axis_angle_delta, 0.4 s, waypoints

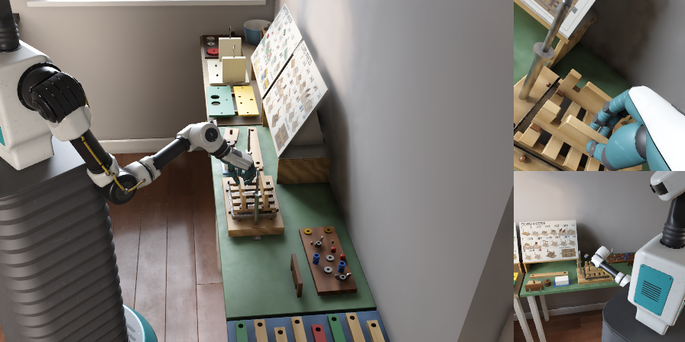R 520 -309 114, 4 -4 -100, 77 -63 5, 8, tips 15 35 125, 23 58 125, 6 58 125, -10 43 56, -22 41 51. Base. Camera -561 -1348 1195, 61 55 -57, 68 -73 3

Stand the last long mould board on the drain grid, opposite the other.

position: 0.0 0.0 0.0; rotation: 0.03 0.73 -0.69 0.1; gripper: 1.0; thumb: 0.0 -0.2 0.0; index: 0.0 0.2 0.0; middle: 0.0 0.2 0.0; ring: 0.0 0.0 0.0; little: 0.0 0.0 0.0
base: 0.0 0.0 0.0
